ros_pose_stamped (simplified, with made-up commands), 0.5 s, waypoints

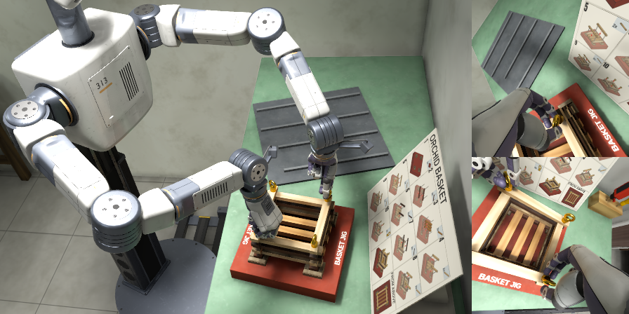R 521 -43 175, -47 -3 -88, 88 -8 -47, 18, tips 15 31 124, 23 63 125, 6 64 125, -10 40 66, -21 39 60. L 634 132 176, 6 -46 -89, 25 -85 46, 9, tips 19 -33 124, 24 -61 126, 6 -51 121, -10 -43 56, -22 -42 51. Base. Camera 968 -679 1198, -43 57 -70, 86 49 -12
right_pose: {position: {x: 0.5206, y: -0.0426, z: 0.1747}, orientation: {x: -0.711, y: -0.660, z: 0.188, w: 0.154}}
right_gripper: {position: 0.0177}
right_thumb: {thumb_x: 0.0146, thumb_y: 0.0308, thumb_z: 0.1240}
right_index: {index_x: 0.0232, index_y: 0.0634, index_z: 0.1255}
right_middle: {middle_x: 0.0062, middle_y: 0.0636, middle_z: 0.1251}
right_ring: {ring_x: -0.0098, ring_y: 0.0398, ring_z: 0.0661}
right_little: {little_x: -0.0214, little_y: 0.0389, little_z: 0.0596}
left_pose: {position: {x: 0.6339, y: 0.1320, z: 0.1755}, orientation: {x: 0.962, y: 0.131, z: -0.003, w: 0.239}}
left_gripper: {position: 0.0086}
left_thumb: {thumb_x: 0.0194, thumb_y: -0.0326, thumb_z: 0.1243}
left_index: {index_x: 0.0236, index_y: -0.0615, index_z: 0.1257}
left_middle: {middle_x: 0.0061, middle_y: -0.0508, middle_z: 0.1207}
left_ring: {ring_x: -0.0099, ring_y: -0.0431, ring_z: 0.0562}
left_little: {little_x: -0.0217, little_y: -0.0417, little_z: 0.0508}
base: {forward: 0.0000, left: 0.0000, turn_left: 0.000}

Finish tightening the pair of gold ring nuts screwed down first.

right_pose: {position: {x: 0.5216, y: -0.0444, z: 0.1747}, orientation: {x: -0.814, y: -0.528, z: 0.158, w: 0.183}}
right_gripper: {position: 0.0000}
right_thumb: {thumb_x: 0.0159, thumb_y: 0.0394, thumb_z: 0.1228}
right_index: {index_x: 0.0233, index_y: 0.0573, index_z: 0.1251}
right_middle: {middle_x: 0.0063, middle_y: 0.0582, middle_z: 0.1241}
right_ring: {ring_x: -0.0099, ring_y: 0.0400, ring_z: 0.0659}
right_little: {little_x: -0.0215, little_y: 0.0388, little_z: 0.0594}
left_pose: {position: {x: 0.6337, y: 0.1325, z: 0.1749}, orientation: {x: 0.962, y: 0.125, z: -0.002, w: 0.241}}
left_gripper: {position: 0.0000}
left_thumb: {thumb_x: 0.0087, thumb_y: -0.0555, thumb_z: 0.1144}
left_index: {index_x: 0.0217, index_y: -0.0490, index_z: 0.1216}
left_middle: {middle_x: 0.0061, middle_y: -0.0506, middle_z: 0.1206}
left_ring: {ring_x: -0.0100, ring_y: -0.0433, ring_z: 0.0562}
left_little: {little_x: -0.0209, little_y: -0.0409, little_z: 0.0512}
base: {forward: 0.0000, left: -0.0001, turn_left: -0.001}
